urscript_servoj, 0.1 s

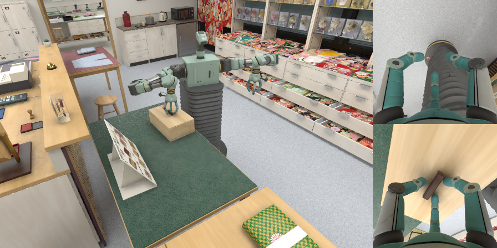R joints 74 69 -61 140 -138 138 88, 318 -326 133, 2 -9 -100, -33 94 -9, 42, tips 0 -27 147, 25 15 147, -26 15 147. L joints 108 72 -86 132 -117 127 -10, 329 331 200, 0 1 -100, 89 -46 0, 50, tips 0 33 146, 28 -17 147, -29 -16 146. Torso joints 306. Base. Camera 1774 -549 972, -82 19 -55, 25 97 -4
servoj([1.2921, 1.2085, -1.0617, 2.4520, -2.4086, 2.4029, 1.5409]) # right
rq_move(180) # right
set_thumb([0.000, -0.027, 0.147]) # right
set_index([0.025, 0.015, 0.147]) # right
set_middle([-0.026, 0.015, 0.147]) # right
servoj([1.8769, 1.2581, -1.5048, 2.3084, -2.0505, 2.2165, -0.1823]) # left
rq_move(165) # left
set_thumb([0.000, 0.033, 0.146]) # left
set_index([0.028, -0.017, 0.147]) # left
set_middle([-0.029, -0.016, 0.146]) # left
set_torso([0.306])
set_base([0.000, 0.000, 0.0000])

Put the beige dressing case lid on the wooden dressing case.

servoj([1.3305, 1.2019, -1.0594, 2.4456, -2.3947, 2.4356, 1.5252]) # right
rq_move(166) # right
set_thumb([0.000, -0.036, 0.147]) # right
set_index([0.031, 0.018, 0.147]) # right
set_middle([-0.031, 0.018, 0.147]) # right
set_thumb([0.000, 0.034, 0.146]) # left
set_middle([-0.029, -0.017, 0.147]) # left
